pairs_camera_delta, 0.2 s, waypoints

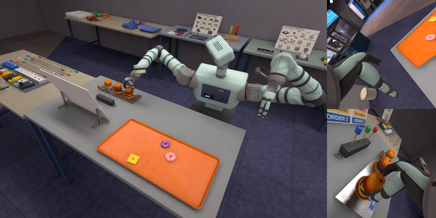R -255 -152 1329, -5 79 61, -85 -35 39, 65, tips 13 0 105, 18 78 105, 3 79 106. L 420 0 773, -4 79 61, 45 -53 72, 81, tips 13 10 103, 18 -89 104, 3 -90 105. Base. Camera 782, 4 -79 -61

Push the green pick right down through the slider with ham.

R: position x=-2 y=-23 z=-19 rotation rx=+0.0 ry=+0.1 rz=+0.0 grip=+1 thumb thumb_x=+0 thumb_y=+0 thumb_z=+0 index index_x=+0 index_y=+0 index_z=+0 middle middle_x=+0 middle_y=+0 middle_z=+0 | L: position x=+0 y=+0 z=+0 | base forward=+0 left=+0 turn_left=+0.0
